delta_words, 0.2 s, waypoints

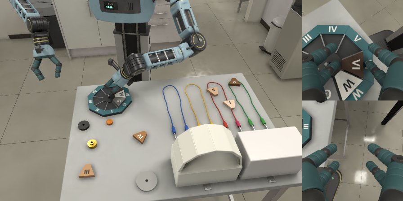R -459 676 825, 14 83 -55, -97 0 -23, 52, tips 19 -34 131, 19 34 131, -19 34 131, -19 -34 131. L -184 737 825, -54 78 31, 50 0 87, 52, tips 19 34 131, 19 -34 131, -19 -34 131, -19 34 131. Base. Camera 786, -1 71 70, 100 1 0

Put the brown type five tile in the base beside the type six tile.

R right 0 open 1t500500500i500501500m500500500r500500500 L right 14 up 15 near 4 ccw 4 close 1t500499499i500500500m500500500r500499499 B500500500
